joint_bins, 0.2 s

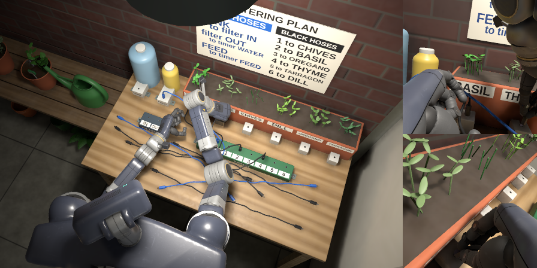R joints -1 62 -32 49 -9 -104 103, 657 -188 936, 17 5 -98, 10 -99 -3, 0, tips 15 42 124, 24 52 126, 6 49 124, -10 41 61, -21 40 55. L joints 14 18 -45 92 -5 -24 66, 584 -47 961, 46 -72 -52, -87 -25 -43, 26, tips 16 -19 107, 16 -75 107, 6 -43 74, -10 -40 66, -21 -39 60. Torso joints 589. Base. Camera -111 -236 2372, 42 7 -91, 14 -99 -2

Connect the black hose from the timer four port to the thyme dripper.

126 131 129 119 129 133 129 1 128 128 128 128 128 128 128 128 128 128 128 128 128 128 128 128 129 128 127 128 128 128 68 128 128 128 128 128 128 128 128 128 128 128 128 128 128 128 128 128 128 128
